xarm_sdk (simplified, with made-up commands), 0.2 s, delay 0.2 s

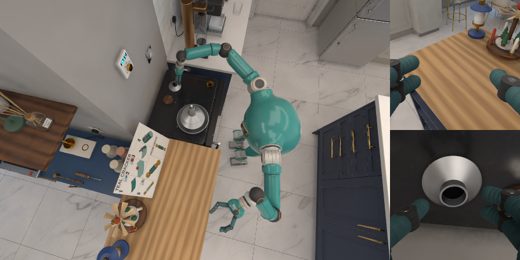R 635 -408 971, 24 8 -97, -3 100 7, 55, tips 0 -36 145, 12 35 146, -12 36 146. L 400 559 1159, 81 49 -32, 52 -85 -1, 74, tips 0 46 146, 12 -45 146, -12 -45 147. Base. Camera 482 417 2135, 2 -33 -95, -100 2 -3
right.set_servo_cartesian([634.9, -408.3, 970.5, 175.8, 13.8, -179.1])
right.set_gripper_position(369)
right.move_thumb(0.0, -36.4, 145.2)
right.move_index(11.5, 35.3, 146.4)
right.move_middle(-11.5, 35.6, 146.5)
left.set_servo_cartesian([400.0, 558.7, 1158.9, -178.3, -71.1, 29.7])
left.set_gripper_position(500)
left.move_thumb(0.0, 46.2, 145.5)
left.move_index(11.5, -45.1, 146.5)
left.move_middle(-11.5, -45.0, 146.5)
base.move(0.0, 0.0, 0.0)

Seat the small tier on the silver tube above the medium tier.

right.set_servo_cartesian([639.1, -408.4, 963.5, 176.0, 14.0, -179.0])
right.set_gripper_position(372)
right.move_thumb(0.0, -36.7, 145.2)
right.move_index(11.5, 35.1, 146.8)
right.move_middle(-11.5, 36.4, 146.7)
left.set_servo_cartesian([400.0, 558.9, 1159.2, -178.4, -71.1, 29.7])
left.set_gripper_position(501)
left.move_thumb(0.0, 46.0, 145.1)
left.move_index(11.5, -45.8, 146.2)
left.move_middle(-11.5, -45.3, 146.5)
